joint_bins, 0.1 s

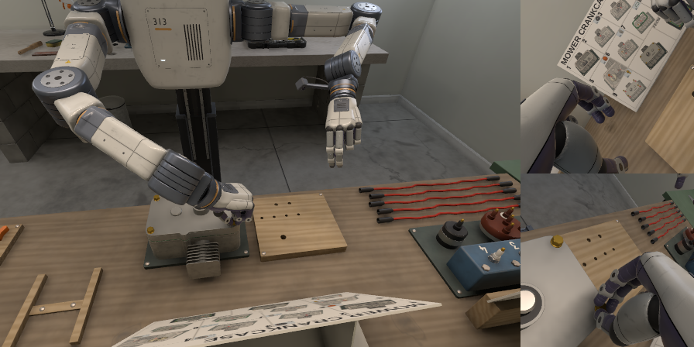R joints 77 1 -89 48 118 -71 -78, 564 100 115, -2 3 -100, -45 89 3, 1, tips 16 39 122, 23 55 124, 6 55 124, -10 40 61, -21 40 55. L joints 88 93 -99 127 52 -34 24, 490 360 218, 32 10 -94, -86 44 -25, 50, tips 15 -15 124, 24 -79 126, 6 -79 125, -10 -40 66, -21 -39 60. Torso joints 783. Base. Camera 991 80 604, -76 14 -63, 16 99 3

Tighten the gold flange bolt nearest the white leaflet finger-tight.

132 136 118 146 120 151 163 0 128 128 128 128 128 128 128 128 128 128 128 128 128 128 127 127 128 127 127 127 129 128 132 128 128 128 128 128 128 128 128 128 128 128 128 128 128 128 129 128 128 128
